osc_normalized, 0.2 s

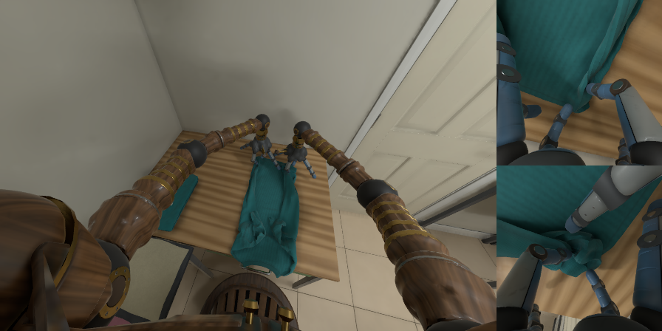R 814 -124 813, -1 0 -100, 90 -44 0, 46, tips 0 -33 178, 143 0 160, 0 33 179, -146 0 158. L 845 78 811, 0 0 -100, -89 45 0, 46, tips 0 32 179, 144 0 160, 0 -33 179, -146 0 158. Base. Head 11 49. Camera 116 14 1596, 64 12 -76, 18 -98 0

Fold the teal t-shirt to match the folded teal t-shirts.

[0.000, 0.001, -0.046, 0.000, 0.000, 0.000, 0.52, 0.000, 0.000, 0.000, 0.000, 0.000, 0.000, 0.000, 0.000, 0.000, 0.000, 0.000, 0.000, -0.002, -0.003, -0.047, 0.000, 0.000, 0.000, 0.54, 0.000, 0.000, 0.000, 0.000, 0.000, 0.000, 0.000, 0.000, 0.000, 0.000, 0.000, 0.000, 0.000, 0.000, 0.000, 0.000, 0.000]
